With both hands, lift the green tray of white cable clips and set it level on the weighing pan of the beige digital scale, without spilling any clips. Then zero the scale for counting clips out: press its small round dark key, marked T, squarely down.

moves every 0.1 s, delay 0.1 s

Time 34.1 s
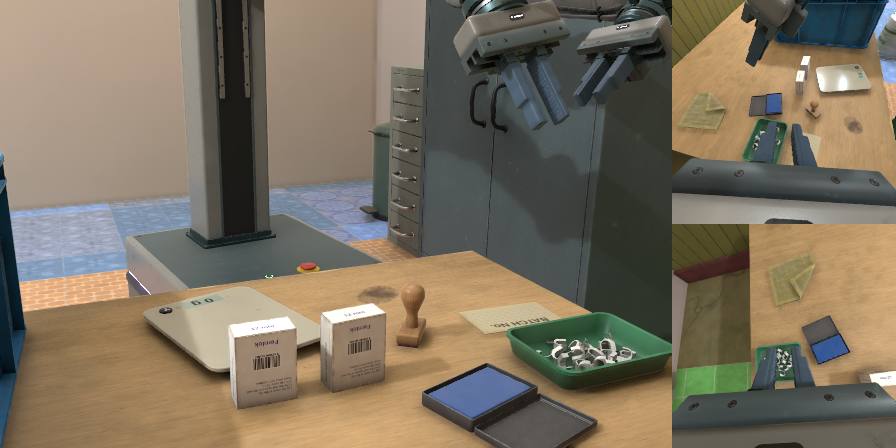C515 R555523436534581452408517464019e472473528 L578520475440560447444517581018e559477578

R498497501
L499498501
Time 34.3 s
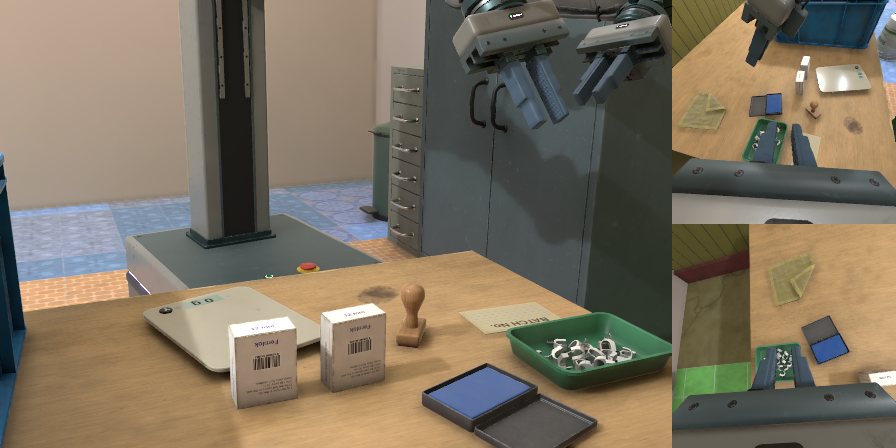C515 R555523437534581452408517464019e472473528 L578520475440560447444517581018e559477578

hold
hold
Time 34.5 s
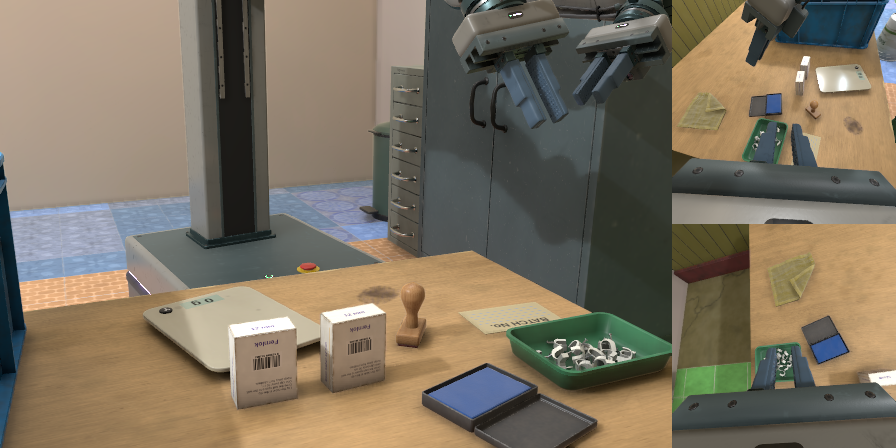C515 R555523437534581452408517464019e472473528 L578520475440560447444517581018e559477578

hold
R499501501 L499501501
R499505501e501503497 L499505501e501504498
R499511501e501510497 L499511501e501511498
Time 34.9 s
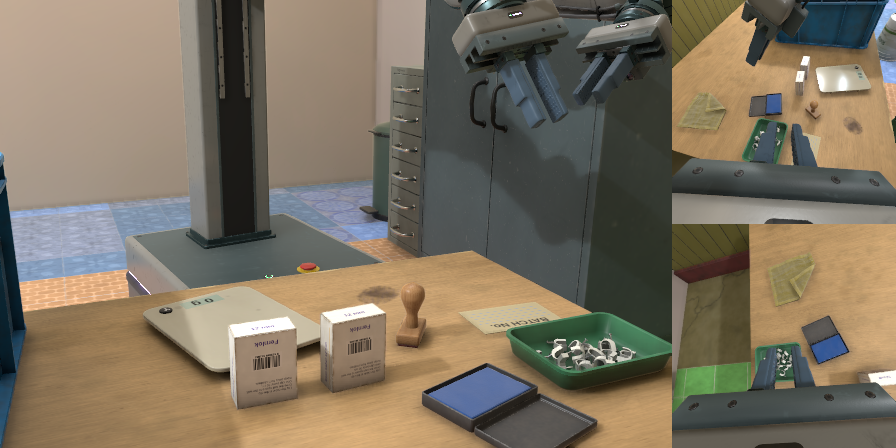C515 R555523437534581453408517464019e472473528 L578521475440560447444517581018e559477578

R499517500e501517497 L499517501e501518498
R499523500e501521497 L499523500e501521498
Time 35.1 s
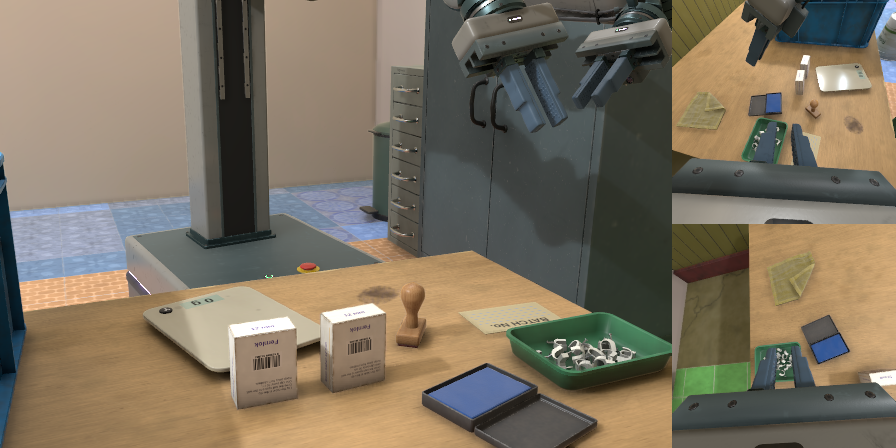C515 R555525437534581453408517464019e472476528 L578523475440560447444517581018e559480578

R499528500e500522496 L499528500e501523497
R499530501e500524496 L499530500e501523497
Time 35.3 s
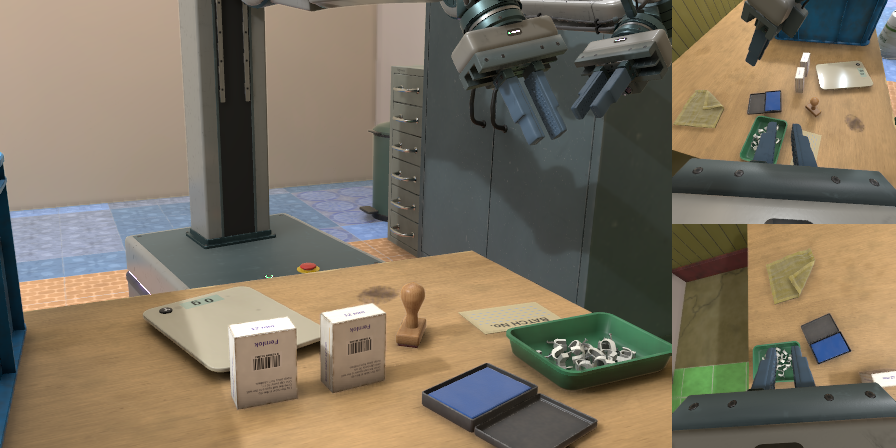C515 R555530437534581453408517464019e472480528 L578527475440560447444517581018e559485578

R499530501e500524496 L499529501e501524497
R499527501e500524497 L499527501e501524498
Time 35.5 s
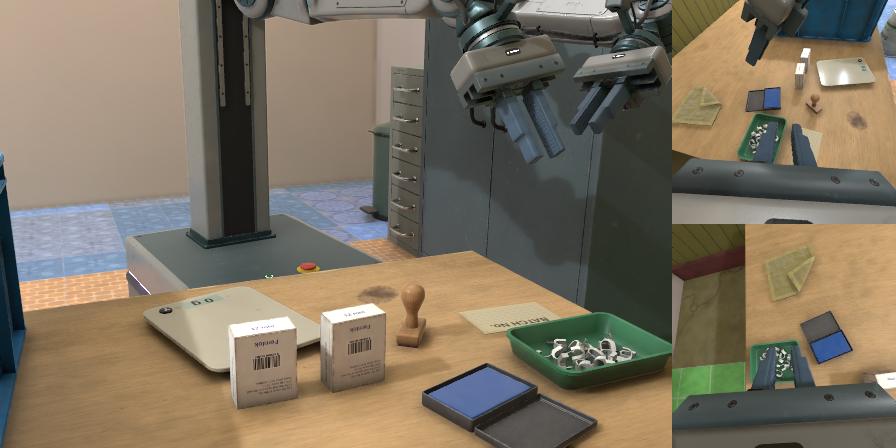C515 R555535437534581453408517464019e472485528 L578533475440560447444517581018e559489578

R499526501e500523497 L499526501e501524498
R499524500e501523497 L499524501e501524498
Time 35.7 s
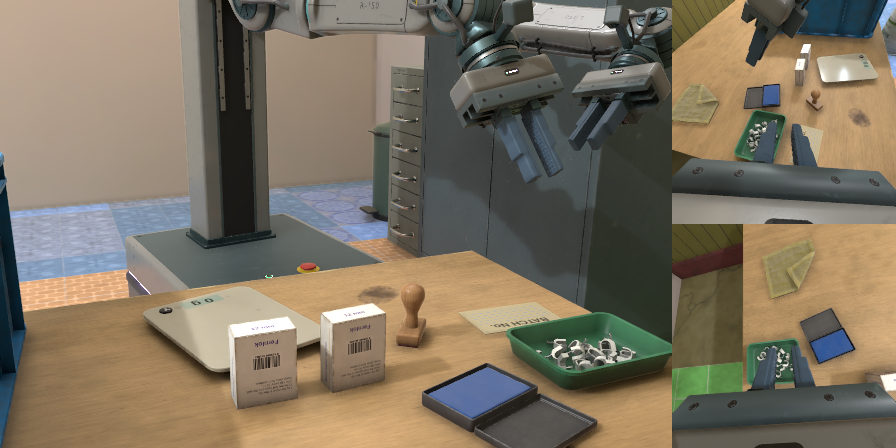C515 R555540437534581453408517464019e472489528 L578537475440560447444517581018e559493578

R499525500e501524497 L499524501e501524498
R499524500e501524497 L499523500e501525498
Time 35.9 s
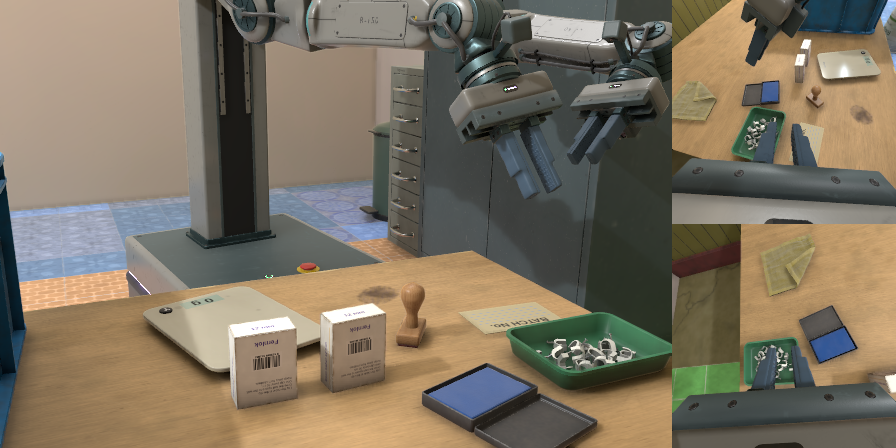C515 R555544437534581453408517464019e472493527 L578542475440560447444517581018e559498578

R499525501e500525498 L499525501e501525498
R499524501e500525498 L499525500e501524498
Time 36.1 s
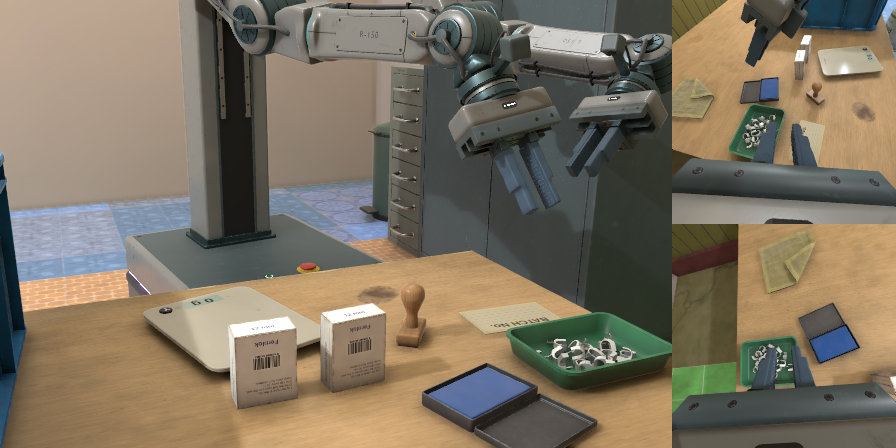C515 R555549436534581453408517464019e472498527 L578546475440560447444517581018e559502578

R499525501e500524498 L499526501e501524498
R499524501e500524497 L499525501e501524498
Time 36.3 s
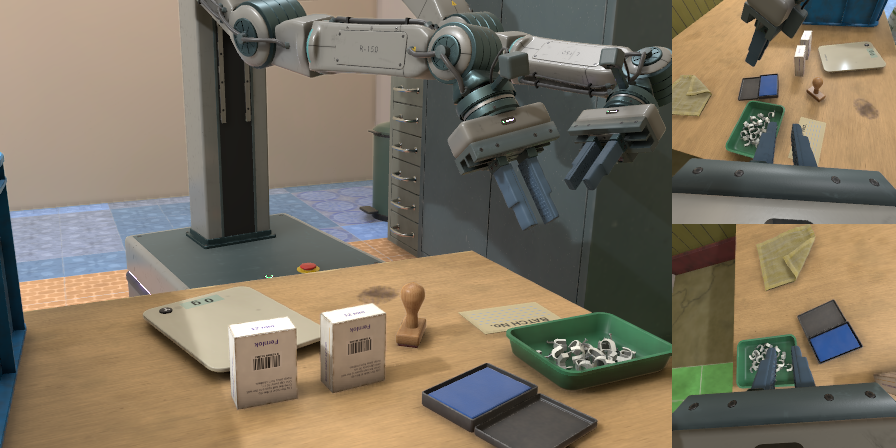C515 R555553437534581452408517464019e472503527 L578551475440560447444517581018e559507578

R499525501e500523497 L499525501e501524498
R499524501e500523497 L500524501e501523498
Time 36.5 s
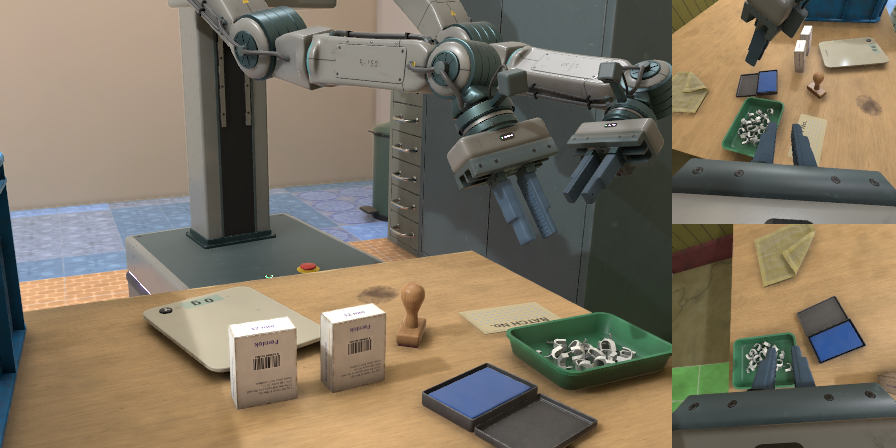C515 R555558437534581453408517464019e472507527 L578555475440560447444517581018e559511578

R499523501e500523497 L500523500e501523498
R499525500e500523497 L500524500e501523498
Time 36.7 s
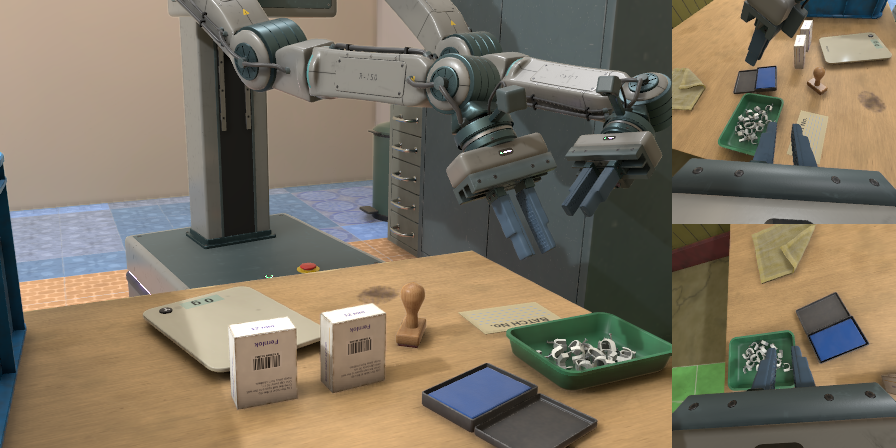C515 R555562437534581453408517464019e472511527 L578560475440560447444517581018e559515578

R499525500e500524497 L499524500e501524498
R499525500e500524497 L499524501e501525499
